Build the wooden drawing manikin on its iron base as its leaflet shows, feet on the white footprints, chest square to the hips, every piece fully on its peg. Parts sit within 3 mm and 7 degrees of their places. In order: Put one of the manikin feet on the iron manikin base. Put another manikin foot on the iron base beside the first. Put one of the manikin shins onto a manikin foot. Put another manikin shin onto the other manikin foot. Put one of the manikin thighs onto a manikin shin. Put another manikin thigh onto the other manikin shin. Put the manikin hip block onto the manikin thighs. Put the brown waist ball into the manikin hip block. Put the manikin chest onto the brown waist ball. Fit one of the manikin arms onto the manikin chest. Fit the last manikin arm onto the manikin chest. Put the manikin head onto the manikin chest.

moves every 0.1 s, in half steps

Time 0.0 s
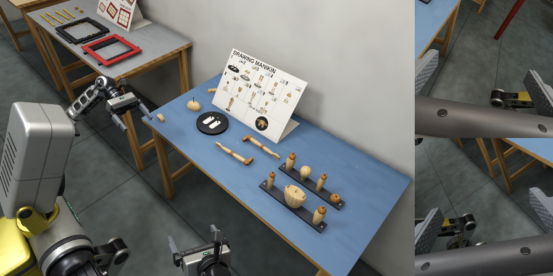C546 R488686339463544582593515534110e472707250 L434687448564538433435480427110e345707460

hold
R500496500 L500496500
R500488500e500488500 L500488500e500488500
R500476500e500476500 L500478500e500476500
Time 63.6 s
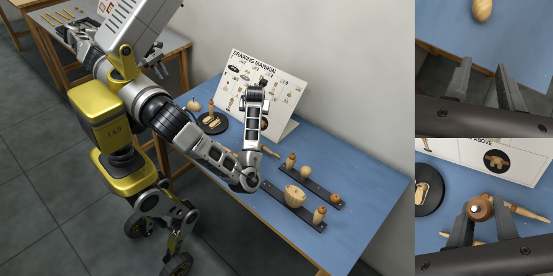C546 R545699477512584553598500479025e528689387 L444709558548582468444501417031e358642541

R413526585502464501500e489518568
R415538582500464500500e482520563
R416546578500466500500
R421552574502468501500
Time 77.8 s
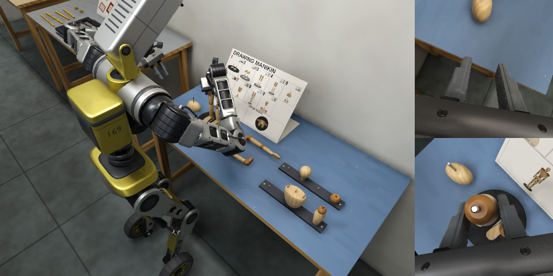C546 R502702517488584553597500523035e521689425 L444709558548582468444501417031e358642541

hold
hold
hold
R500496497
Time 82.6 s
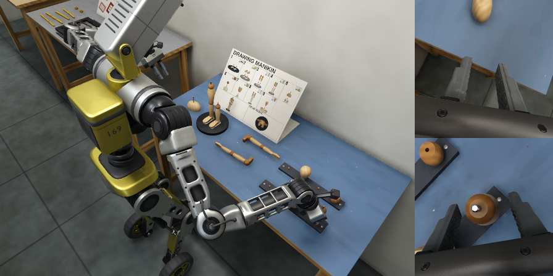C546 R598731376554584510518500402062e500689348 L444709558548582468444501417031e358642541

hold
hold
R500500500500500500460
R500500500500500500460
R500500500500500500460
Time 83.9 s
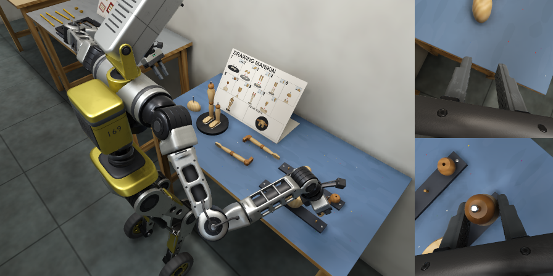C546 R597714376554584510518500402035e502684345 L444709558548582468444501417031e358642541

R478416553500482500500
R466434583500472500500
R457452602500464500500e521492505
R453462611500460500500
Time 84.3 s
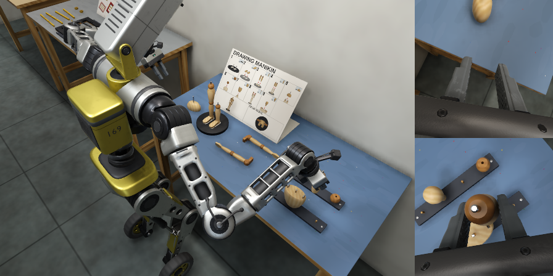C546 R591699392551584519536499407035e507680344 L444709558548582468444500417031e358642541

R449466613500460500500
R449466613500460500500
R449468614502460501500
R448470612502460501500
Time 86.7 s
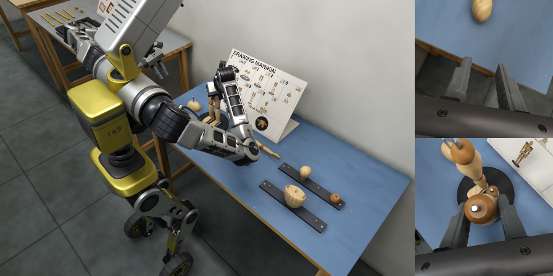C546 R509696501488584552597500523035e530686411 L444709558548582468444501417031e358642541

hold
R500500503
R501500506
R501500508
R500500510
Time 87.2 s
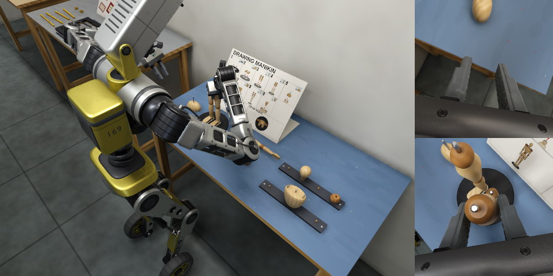C546 R509696502488584552597500523035e530685412 L444709558548582468444501417031e358642541

R502502511502500501500
R502502511
R501500508
R501500508
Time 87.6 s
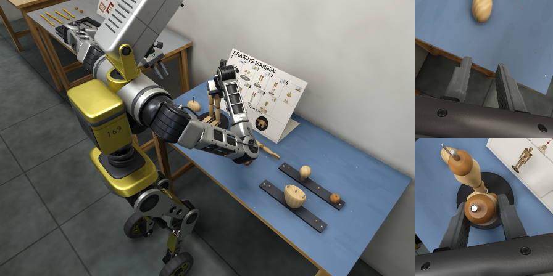C546 R510697504487584553597500523035e530685413 L444709558548582468444501417031e358642541

R500502510
R500500510
R502500511
R503500510
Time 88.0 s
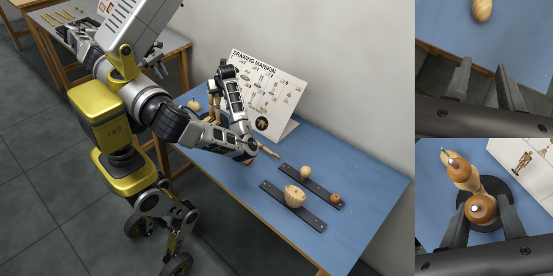C546 R510697507487584553597500523035e529685415 L444709558548582468444501417031e358642541

R501500508
R500500510
R502502511
R502502511
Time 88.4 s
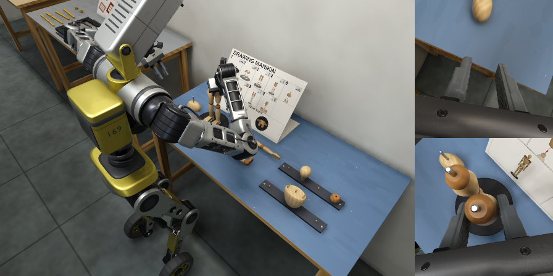C546 R510697509487584553597500523035e529685417 L444709558548582468444501417031e358642541

R500502507
R500506503
R500510500e492510497
R500512500
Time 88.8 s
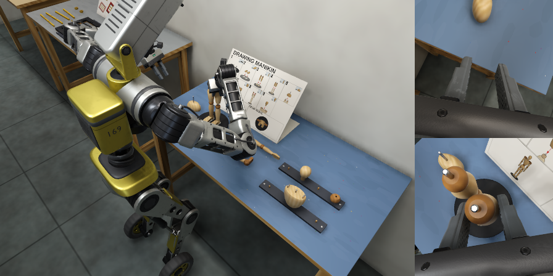C546 R510699509487584553597500523035e528685417 L444709558548582468444501417031e358642541

R500510500
R500510500
R501512498
R500512500
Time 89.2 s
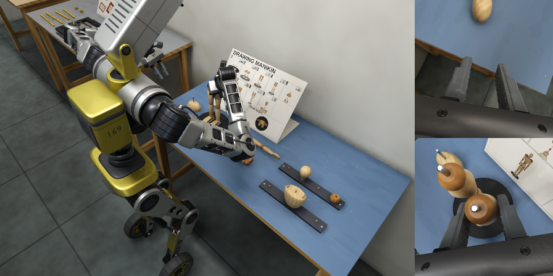C546 R510701509487584553597500523035e528686416 L444709558548582468444501417031e358642541

R500512500
R500510500
R500508500
hold
hold
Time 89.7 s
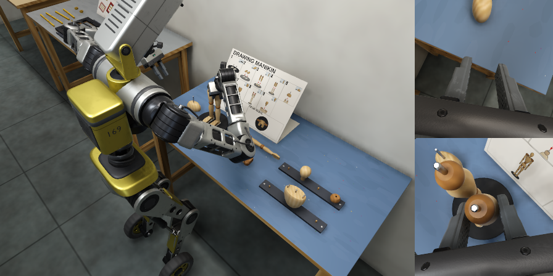C546 R510702510487583554597500523035e527687416 L444709558548582468444501417031e358642541

R501502498
R501500498498500499524
R500500500
R498500499500500500500
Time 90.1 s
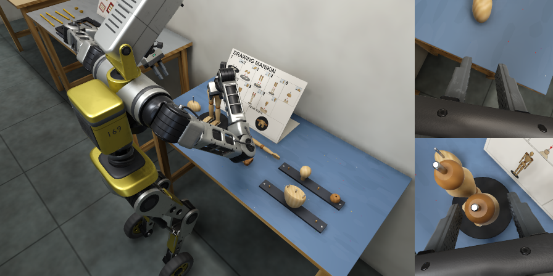C546 R510703510488584553597500523059e527687416 L444709558548582468444500417031e358642541

R500498500
R501496498
R503482490
R503466478500500500540
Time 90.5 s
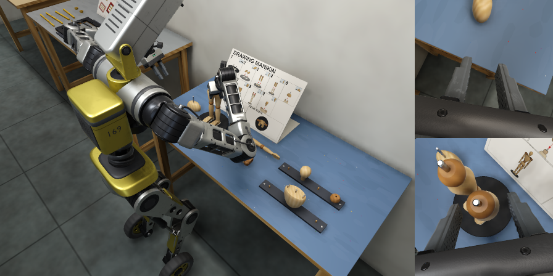C546 R511700508488584553597500523061e528687415 L444709558548582468444501417031e358642541

R500454466500500500540
R486452454500500500527
R453470438
R419492431500502500500
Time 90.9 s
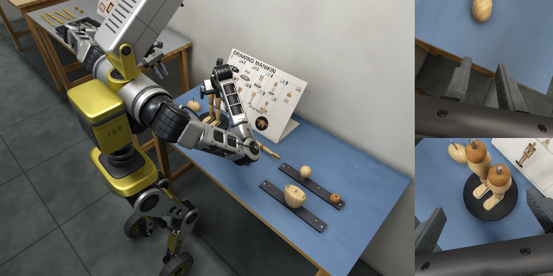C546 R504692496488584554597499523103e531685411 L444709558548582468444501417031e358642541

R401514442504510501500e468540483
R398530467509522501500e449552496
R405548509513538502500
R418560543516550502500e443536538
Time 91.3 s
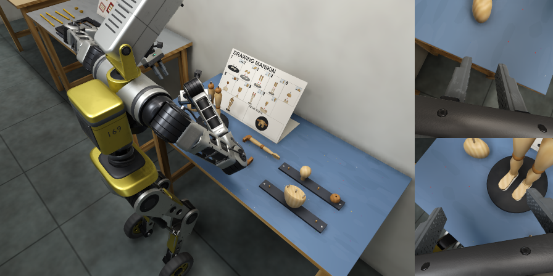C546 R483700493500579561600499501103e520695410 L444709558548582468444501417031e358642541

R429560552510548503500e497478574
R444556548500542503500e530432607
R457558550495540504500e512426619
R468566566490540503500e478440614
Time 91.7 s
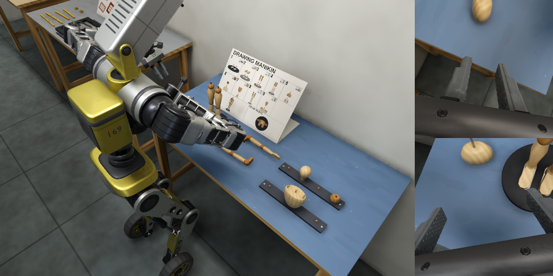C546 R471713505519579559595501469103e520686430 L444709558548582468444500417031e358642541

R481568582488536504500e461442604
R506562595488524504500e470434587
R527550597492512504500e483434566
R532538586497506505500e484460540
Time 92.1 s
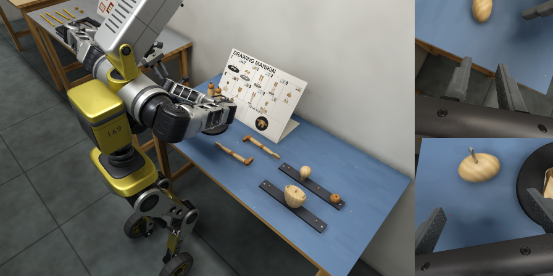C546 R473725525526583549589499454103e514673449 L444709558548582468444500417031e358642541

R526530567498504503500
R518520544
R510512527
hold
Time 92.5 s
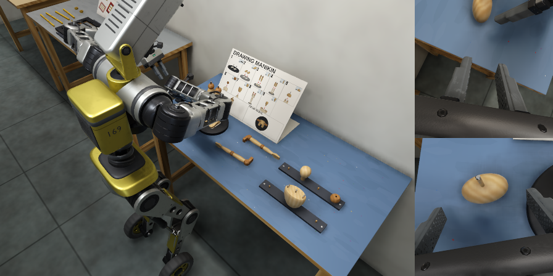C546 R477729533526584548588500453103e509672453 L444709558548582468444501417031e358642541

hold
R502500501
R502500501
R500504503
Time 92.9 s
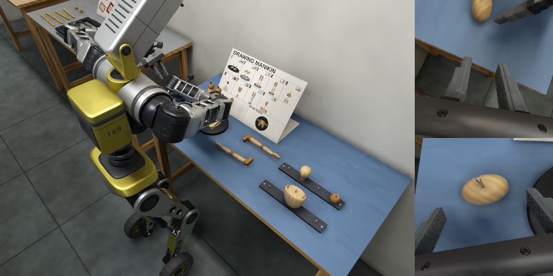C546 R477730534526584548588500453103e509672453 L444709558548582468444501417031e358642541

R506516509
R510528514
R513536519
R512540521
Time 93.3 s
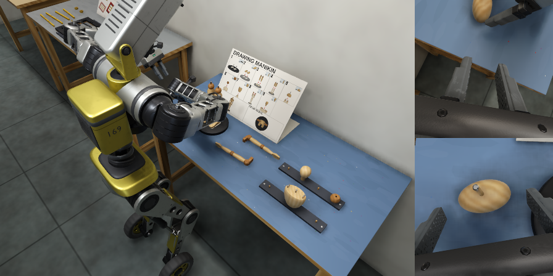C546 R479736537526584548588500453103e507673454 L444709558548582468444501417031e358642541

R512538521
R512532518
R507526515
R506516509
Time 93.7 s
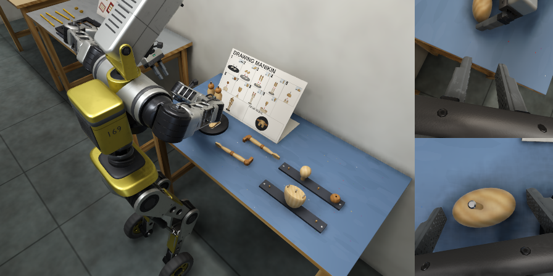C546 R481743541526584548588500453103e502676455 L444709558548582468444501417031e358642541

R502506504
hold
hold
R499500502
R499500502500500500460
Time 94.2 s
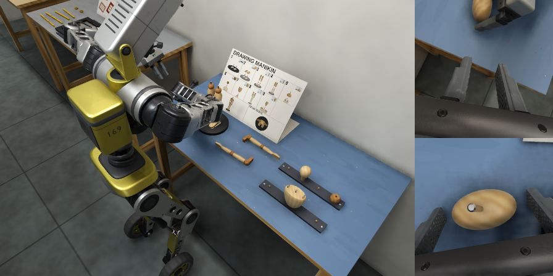C546 R481743541526584548588500453103e502676455 L444709558548582468444501417031e358642541

R497500500500500500460
R500500500500500500460
R500500500500500500490
R500498500500500500490
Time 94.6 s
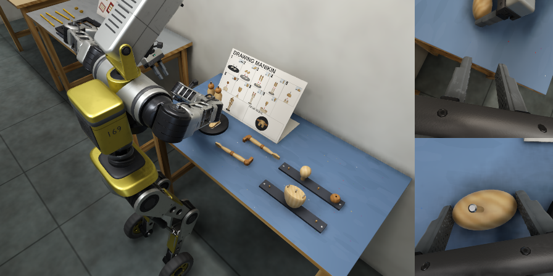C546 R481743541526584548588500453078e501676455 L444709558548582468444501417031e358642541

R500482500500500500490
R501462498
R502436494499500502500
R500414490497498500500
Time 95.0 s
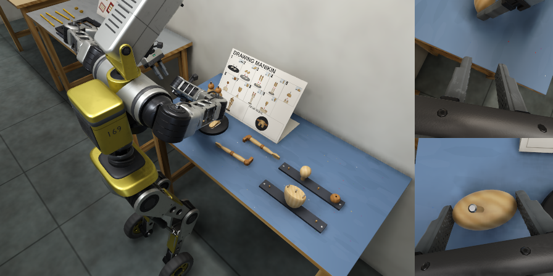C546 R481733540525584548588500453078e505673455 L444709558548582468444501417031e358642541

R501394481497496500500
R501384471496494502500
R501380467493492503500
R501380467493492503500
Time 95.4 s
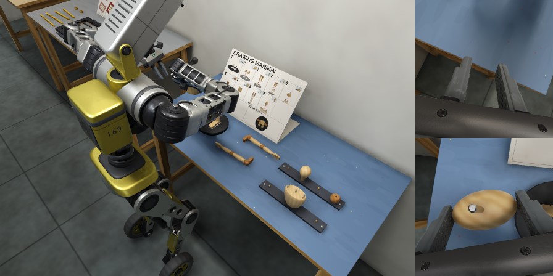C546 R481708534522586547591500458078e515663454 L444709558548582468444501417031e358642541

R500380468493492503500
R501380467493492503500
R504382466493492503500
R513390460494496501500
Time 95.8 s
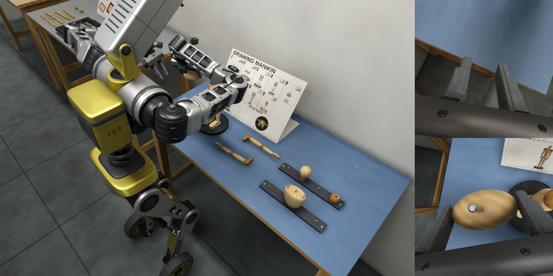C546 R482682527517588544593500463078e522651453 L444709558548582468444500417031e358642541

R545428451494508501500
R582470446497524500500
R604496471505542496500
R606504499510552493500
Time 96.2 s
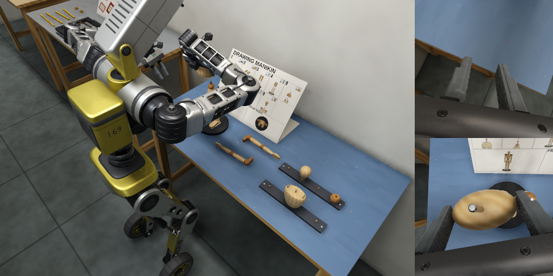C546 R499676519528587540583500444078e530646445 L444709558548582468444501417031e358642541

R592516509510544493500
R577524503507532493500
R549526493505518493500
R524518490
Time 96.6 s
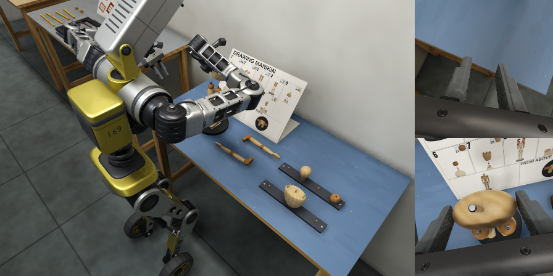C546 R513680519540584538569499428078e533648442 L444709558548582468444501417031e358642541

R506510495
hold
R500500500
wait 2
R497500498
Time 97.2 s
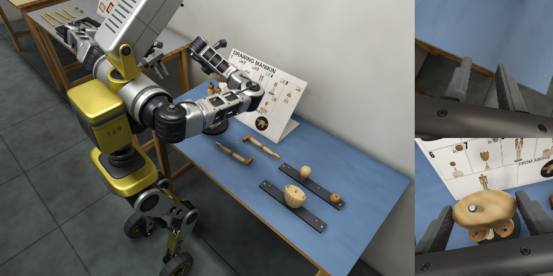C546 R514681518540584538570499428078e534649440 L444709558548582468444501417031e358642541

R493502495
R493502493
R493500493
R492500494
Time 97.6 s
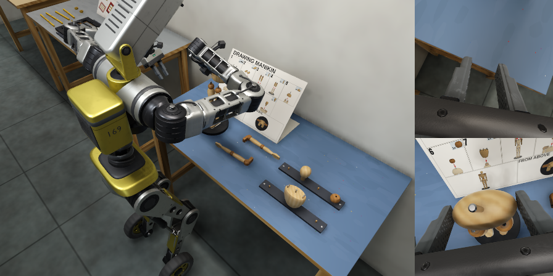C546 R512681517540584538570499428078e534649440 L444709558548582468444501417031e358642541

R490502493500498500500
R490502493
R493502493
R493500493
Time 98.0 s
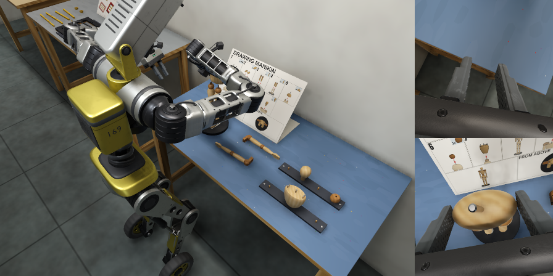C546 R510682515540584538570499429078e534650440 L444709558548582468444501417031e358642541

R493500493
R492502494
R492502494
R490502493500498500500
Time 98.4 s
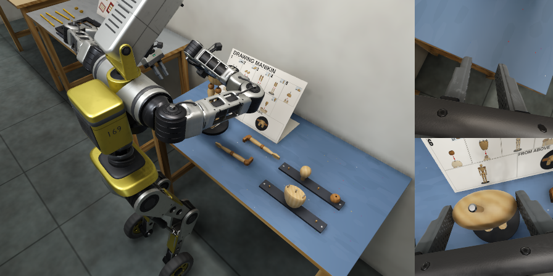C546 R509682514540583538570499429078e534650440 L444709558548582468444501417031e358642541

R492502494
R496506495
R498508499
R500510500
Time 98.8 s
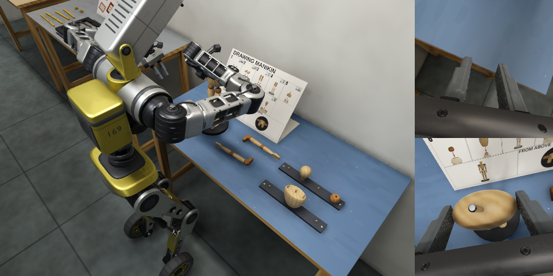C546 R508684513539584539571499429078e534651440 L444709558548582468444501417031e358642541

R500512500
R500512500
R500510500
R500510500
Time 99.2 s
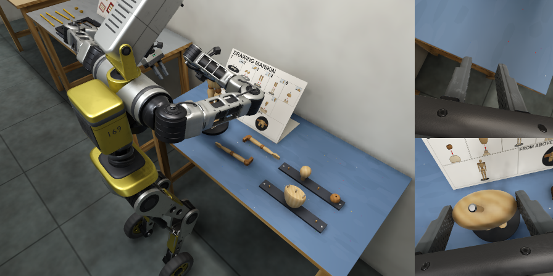C546 R508686513539584538571499429078e534652439 L444709558548582468444501417031e358642541

R500510500
R500510500
R500510500
hold
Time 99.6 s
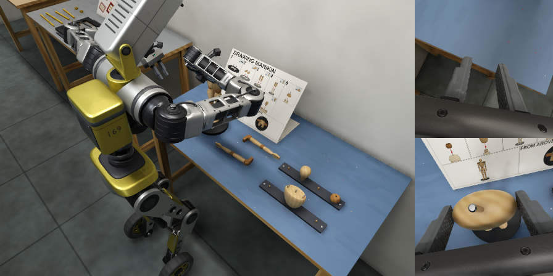C546 R508688513539583539571500429078e534653439 L444709558548582468444501417031e358642541

R500500500500500500500
hold
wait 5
R501500498500502500500
R501500498500506500523
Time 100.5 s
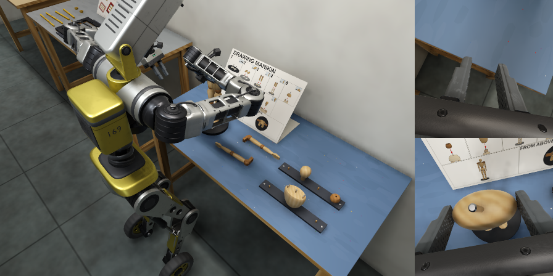C546 R508688513540583539570500429078e534653439 L444709558548582468444501417031e358642541

hold
R500500500
hold
R498496499
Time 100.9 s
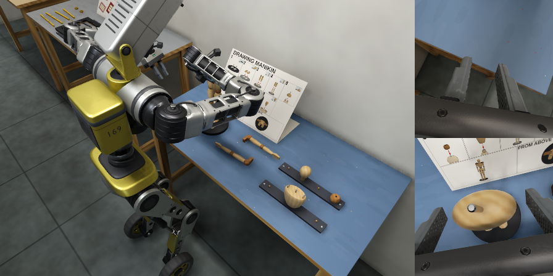C546 R508688513540583538569500427101e534653439 L444709558548582468444501417031e358642541

R491482491e503478502
R483466483500500500460e509454501
R478456469500500500460e511440498
R477454452500500500461e516430487
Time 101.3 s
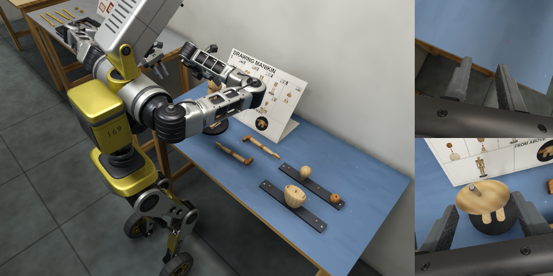C546 R504680508540583538569500428061e535645440 L444709558548582468444500417031e358642541

R490474420e528426461 Le502500501
R511500395499504502500e541454431
R549518395499508502500e547492406
R581526410499512502500e544510389
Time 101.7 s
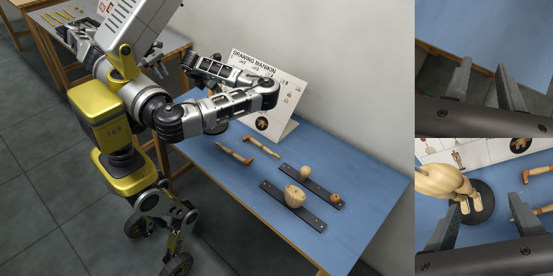C546 R510680487541583537566500425061e543635426 L444709558548582468444501417031e358642541

R597528422499514502500
R602526425498516499500
R604526426498516499500
R602526428500516500500
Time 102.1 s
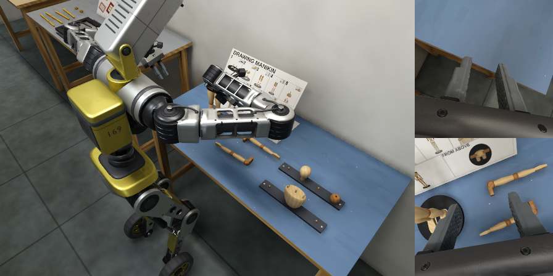C546 R532686471545583532557500418061e549639398 L444709558548582468444501417031e358642541

R602526425500518500500
R601526422500522500500
R598524417500528500500
R592524411498534499500
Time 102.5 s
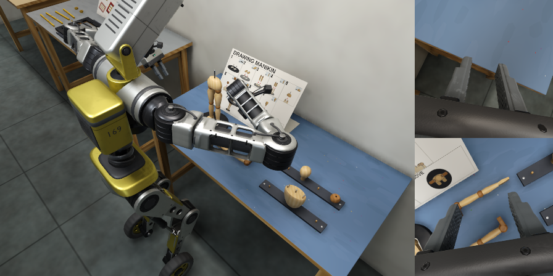C546 R554691454550584523541501409061e545642374 L444709558548582468444501417031e358642541

R589524406498540499500
R587526405500544500500
R587532407500546500500
R587538412500548500500
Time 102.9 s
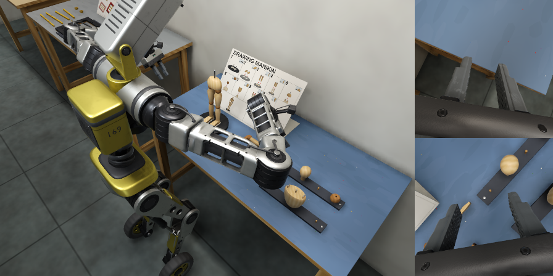C546 R573698433555584505509500400061e539642360 L444709558548582468444501417031e358642541

R587548419500546500500e492500487
R587556425500544500500
R590560431500544500500
R587566436500544500500
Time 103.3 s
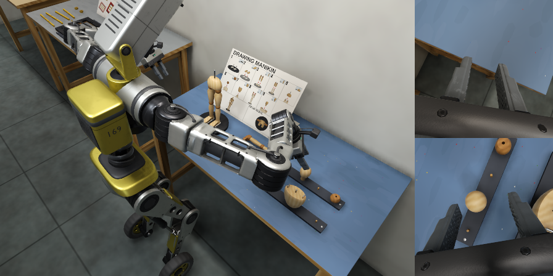C546 R592710417553584487475500403061e538644359 L444709558548582468444501417031e358642541

R586566441498542499500
R582564443498540499500
R572556450500534500500
R557546462500526500500
